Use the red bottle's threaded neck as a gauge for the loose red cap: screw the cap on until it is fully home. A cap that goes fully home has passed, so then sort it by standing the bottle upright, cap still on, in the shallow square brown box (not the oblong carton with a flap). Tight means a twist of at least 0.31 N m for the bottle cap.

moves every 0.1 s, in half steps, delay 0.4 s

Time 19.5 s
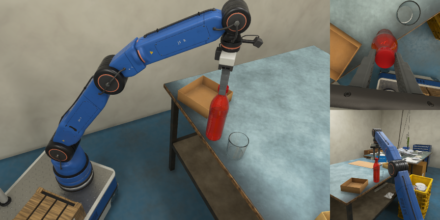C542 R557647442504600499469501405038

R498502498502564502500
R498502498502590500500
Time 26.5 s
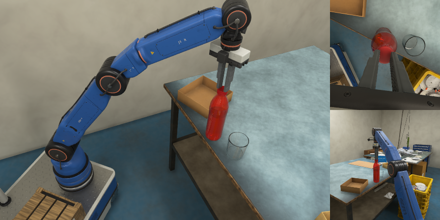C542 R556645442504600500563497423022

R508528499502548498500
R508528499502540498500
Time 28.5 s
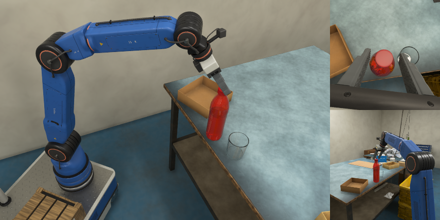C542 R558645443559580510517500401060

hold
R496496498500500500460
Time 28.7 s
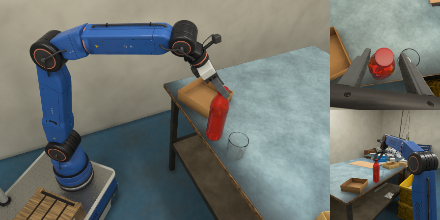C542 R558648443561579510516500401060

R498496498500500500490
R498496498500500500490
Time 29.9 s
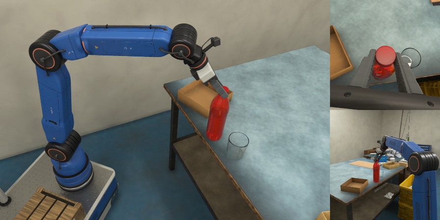C542 R558650443561579510517500401038

R491422575502488498500
R490450600502484498500
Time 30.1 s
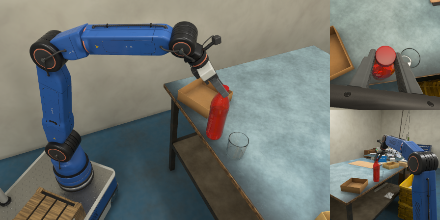C542 R558646443560579510517500401038

R489472607502482498500
R488486613500482498500
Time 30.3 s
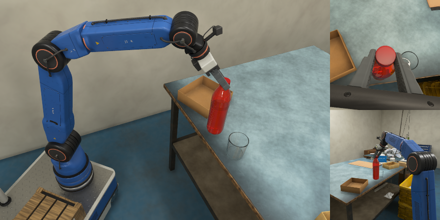C542 R558638445560579511518500402038

R488492613502482498500
R486494615502482500500
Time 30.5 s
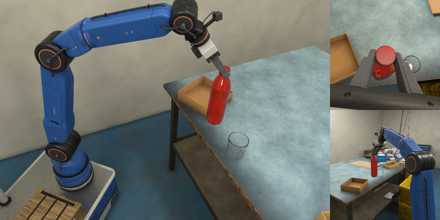C542 R557629455560579514523500403038

R486494613502482500500
R489498607502482500500
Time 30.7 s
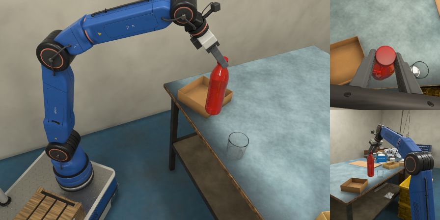C542 R556628467559579518529500404038

R488500595502484498500
R492508569502488498500
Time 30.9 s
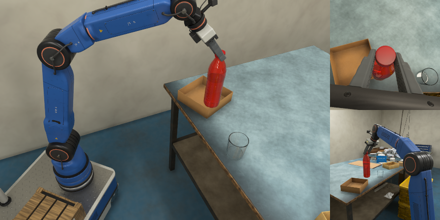C542 R556628476558579520534499406038

R493510541500492498500
R496506516
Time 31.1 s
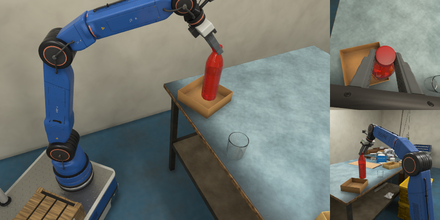C542 R554628491556579525541500409038

R496498502
R494492497
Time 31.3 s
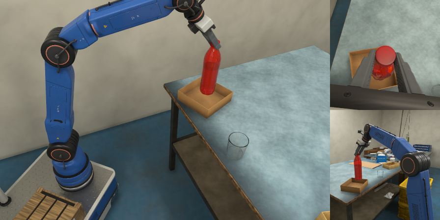C542 R554629501555579528546500411038

hold
hold
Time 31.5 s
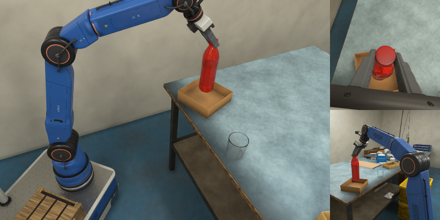C542 R553631504554579529548500412038

hold
hold
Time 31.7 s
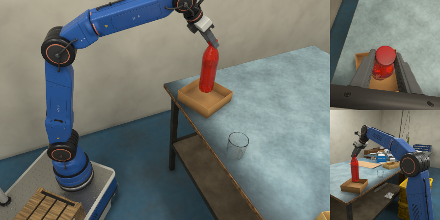C542 R553632504554579529548500412038

R497492496
hold
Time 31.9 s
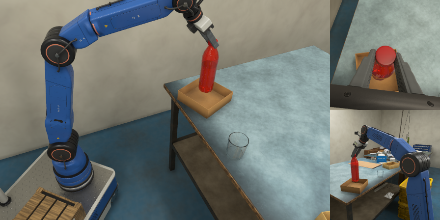C542 R553631504554579529548500412038

hold
hold
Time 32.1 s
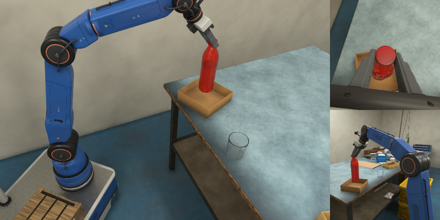C542 R553632504554579529548500412038

R496512500
R496536498
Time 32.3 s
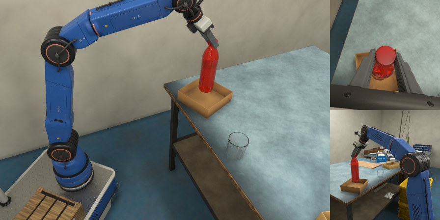C542 R553632504554579529548500412038

R496558498
R496566498
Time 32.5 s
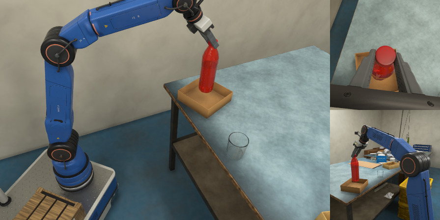C542 R553632504554579529548500412038

R496556500
R496538500500500500526
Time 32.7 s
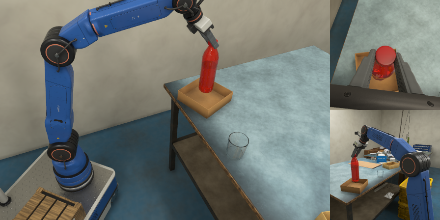C542 R553633504554579529548500412038

R496514498
hold
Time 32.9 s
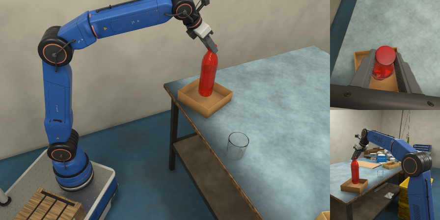C542 R553642504554579529548500412038

hold
hold
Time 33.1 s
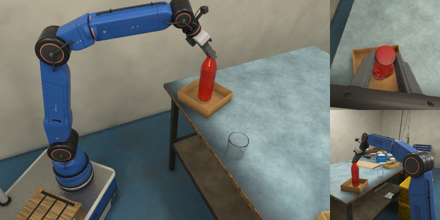C542 R553648504554579529548500412038

hold
R498496500
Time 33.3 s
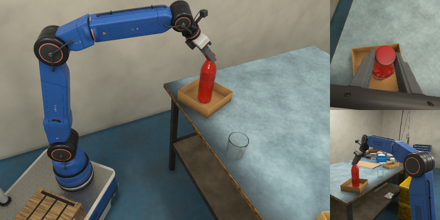C542 R553649504554579529548499412038

hold
hold
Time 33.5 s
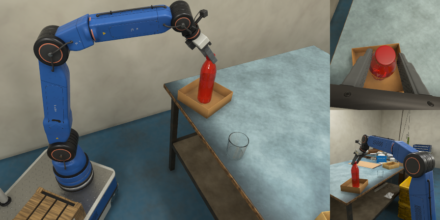C542 R553649504554579529548500412064

hold
hold
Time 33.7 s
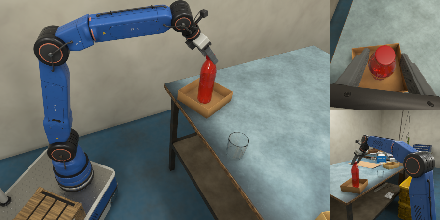C542 R553649504554579529548500412064

R487474492500500500510
R475448487500500500529
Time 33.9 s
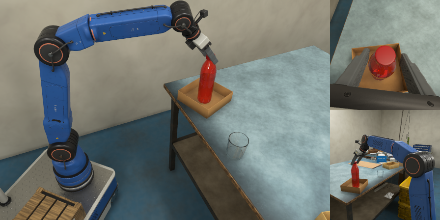C542 R553649504554579529548500412064

R462418479
R457406477500500500538
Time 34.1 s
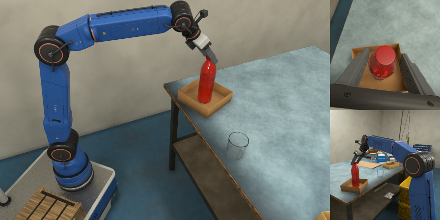C542 R553649504554579529548500412064

R460412479
R470434484
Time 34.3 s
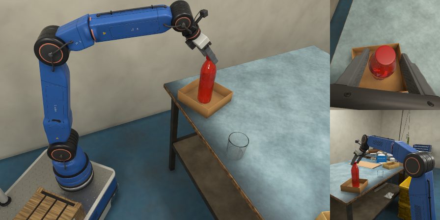C542 R553648504554579529548500412064

R485464490
hold
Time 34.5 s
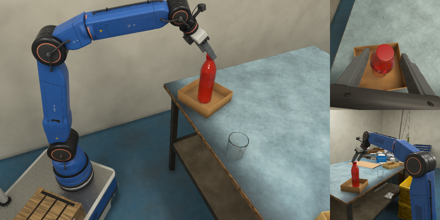C542 R549641502554579529548500412068

R498496500
hold
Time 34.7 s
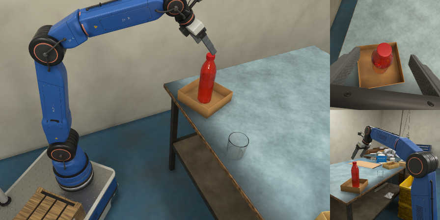C542 R544630499554579529548500412102

hold
hold
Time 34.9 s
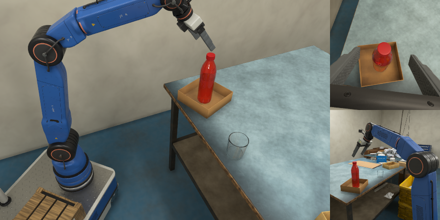C542 R543627499554579529548500412102

hold
hold
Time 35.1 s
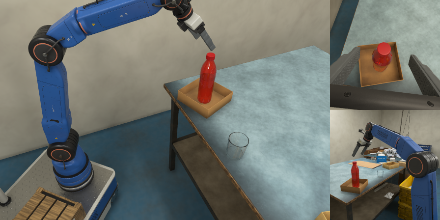C542 R543627499554579529548500412102

hold
hold
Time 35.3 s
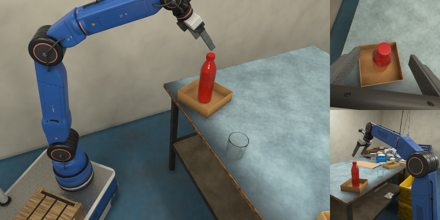C542 R543627499554579529548500412102

hold
hold
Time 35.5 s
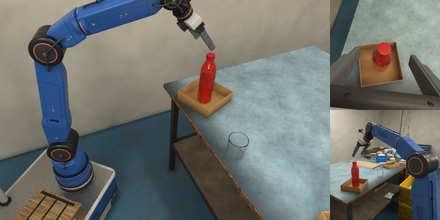C542 R543627499554579529548500412102

hold
hold
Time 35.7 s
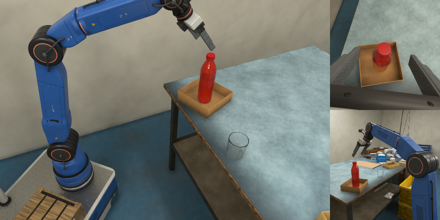C542 R543627499554579529548500412102

done
